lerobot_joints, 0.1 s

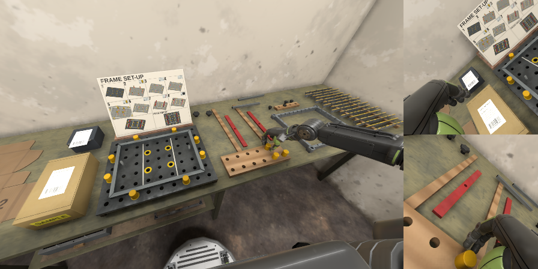R joints 95 79 -117 98 79 -32 14, 479 -425 867, -1 1 -100, 98 18 0, 30, tips 15 24 125, 24 69 126, 6 69 126, -10 40 66, -21 39 60. L joints 74 108 -34 120 104 -86 20, 302 430 1179, 0 0 -100, -100 0 0, 96, tips 15 12 123, 21 -106 124, 4 -106 125, -13 -107 122, -28 -104 102. Torso joints 418. Base. Head -10 45. Camera 101 -14 1390, 70 -12 -71, -18 -98 0
{"right_j1.pos": 95.0, "right_j2.pos": 79.3, "right_j3.pos": -117.1, "right_j4.pos": 97.8, "right_j5.pos": 79.2, "right_j6.pos": -31.6, "right_j7.pos": 14.3, "right_grip.pos": 31, "right_thumb_x.pos": 15.1, "right_thumb_y.pos": 24.4, "right_thumb_z.pos": 124.7, "right_index_x.pos": 24.1, "right_index_y.pos": 69.3, "right_index_z.pos": 125.6, "right_middle_x.pos": 6.2, "right_middle_y.pos": 68.8, "right_middle_z.pos": 125.6, "right_ring_x.pos": -9.5, "right_ring_y.pos": 40.5, "right_ring_z.pos": 65.8, "right_little_x.pos": -21.2, "right_little_y.pos": 39.3, "right_little_z.pos": 59.6, "left_j1.pos": 73.6, "left_j2.pos": 107.5, "left_j3.pos": -34.0, "left_j4.pos": 120.4, "left_j5.pos": 103.9, "left_j6.pos": -86.2, "left_j7.pos": 19.7, "left_grip.pos": 100, "left_thumb_x.pos": 15.1, "left_thumb_y.pos": 12.0, "left_thumb_z.pos": 123.1, "left_index_x.pos": 21.1, "left_index_y.pos": -105.7, "left_index_z.pos": 124.2, "left_middle_x.pos": 4.0, "left_middle_y.pos": -106.2, "left_middle_z.pos": 125.3, "left_ring_x.pos": -12.5, "left_ring_y.pos": -106.9, "left_ring_z.pos": 121.5, "left_little_x.pos": -28.1, "left_little_y.pos": -104.4, "left_little_z.pos": 102.2, "t1.pos": 417.9, "forward.pos": 0.0, "left.pos": 0.0, "turn_left.pos": 0.0, "pan.pos": -10.1, "tilt.pos": 44.9}

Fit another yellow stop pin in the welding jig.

{"right_j1.pos": 95.0, "right_j2.pos": 79.4, "right_j3.pos": -117.1, "right_j4.pos": 97.8, "right_j5.pos": 79.2, "right_j6.pos": -31.6, "right_j7.pos": 14.3, "right_grip.pos": 19, "right_thumb_x.pos": 15.1, "right_thumb_y.pos": 31.1, "right_thumb_z.pos": 123.7, "right_index_x.pos": 23.6, "right_index_y.pos": 64.0, "right_index_z.pos": 125.1, "right_middle_x.pos": 6.2, "right_middle_y.pos": 64.0, "right_middle_z.pos": 124.7, "right_ring_x.pos": -9.6, "right_ring_y.pos": 40.5, "right_ring_z.pos": 66.0, "right_little_x.pos": -21.0, "right_little_y.pos": 39.3, "right_little_z.pos": 59.6, "left_j1.pos": 73.6, "left_j2.pos": 107.5, "left_j3.pos": -34.0, "left_j4.pos": 120.4, "left_j5.pos": 104.0, "left_j6.pos": -86.2, "left_j7.pos": 19.7, "left_grip.pos": 100, "left_thumb_x.pos": 15.0, "left_thumb_y.pos": 12.0, "left_thumb_z.pos": 123.1, "left_index_x.pos": 21.1, "left_index_y.pos": -105.6, "left_index_z.pos": 124.2, "left_middle_x.pos": 4.0, "left_middle_y.pos": -106.2, "left_middle_z.pos": 125.3, "left_ring_x.pos": -12.6, "left_ring_y.pos": -106.9, "left_ring_z.pos": 121.5, "left_little_x.pos": -28.2, "left_little_y.pos": -104.3, "left_little_z.pos": 102.2, "t1.pos": 417.9, "forward.pos": 0.1, "left.pos": 0.1, "turn_left.pos": 0.0, "pan.pos": -10.0, "tilt.pos": 44.9}
